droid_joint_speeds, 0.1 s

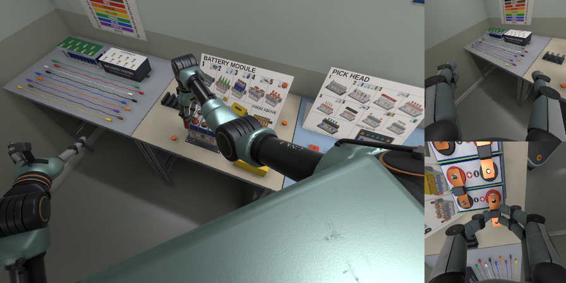R joints 46 -9 49 -4 -96 -124, 628 -138 164, -3 4 -100, -64 76 5, 12, tips 0 -16 146, 12 14 146, -12 12 146. L joints -13 17 136 0 -55 92, 530 283 348, 93 4 -37, -5 -97 -25, 126, tips 0 75 145, 12 -74 147, -12 -74 147. Torso joints 935. Base. Camera 117 -25 800, 47 -20 -86, -39 -92 0

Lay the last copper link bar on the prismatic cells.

[0.02, 0.00, -0.10, 0.01, 0.09, 0.01, 1.00, 0.000, 0.000, 0.000, 0.000, 0.000, 0.000, 0.000, 0.000, 0.000, 0.00, 0.00, 0.00, 0.00, 0.00, 0.00, 0.00, 0.000, 0.000, 0.000, 0.000, 0.000, 0.000, 0.000, 0.000, 0.000, 0.000, 0.000, 0.000, 0.00]
